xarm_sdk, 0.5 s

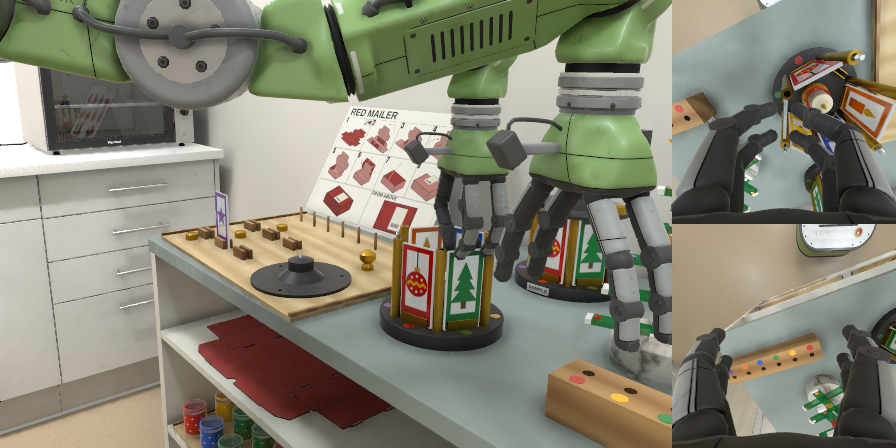R 484 -332 175, 0 0 -100, 0 100 0, 126, tips 18 -74 147, 18 74 147, -18 74 147, -18 -74 147. L 548 -69 138, 1 0 -100, 7 100 0, 15, tips 18 15 146, 18 -15 147, -18 -15 146, -18 15 146. Base. Camera 141 -699 353, 33 91 -25, 94 -33 1
right.set_servo_cartesian([484.1, -332.0, 175.4, 180.0, -0.1, 180.0])
right.set_gripper_position(850)
right.move_thumb(18.4, -73.8, 146.7)
right.move_index(18.4, 73.7, 146.7)
right.move_middle(-18.4, 73.7, 146.7)
right.move_ring(-18.4, -73.7, 146.7)
left.set_servo_cartesian([548.1, -68.6, 137.9, -179.8, 0.4, 176.1])
left.set_gripper_position(99)
left.move_thumb(18.4, 15.3, 146.3)
left.move_index(18.4, -15.4, 146.7)
left.move_middle(-18.4, -15.2, 146.4)
left.move_ring(-18.4, 14.8, 146.3)
base.move(0.0, 0.0, 0.0)

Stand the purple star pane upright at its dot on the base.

right.set_servo_cartesian([484.0, -332.1, 175.4, 180.0, -0.1, 180.0])
left.set_servo_cartesian([547.9, -67.7, 174.4, -180.1, -0.1, 176.1])
left.set_gripper_position(101)
left.move_thumb(18.3, 14.9, 146.4)
left.move_index(18.4, -15.4, 146.9)
left.move_middle(-18.4, -15.3, 146.4)
left.move_ring(-18.4, 15.0, 146.3)
base.move(-0.1, 0.0, 0.0)
